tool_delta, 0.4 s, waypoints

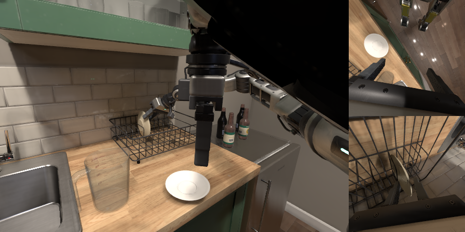R -128 240 809, -72 65 23, -57 -37 -74, 36. L 53 129 283, 0 100 0, -15 0 -99, 110. Camera 390, 1 27 96, 100 -2 0

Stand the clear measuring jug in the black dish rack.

R511517455497500491500 L500500500
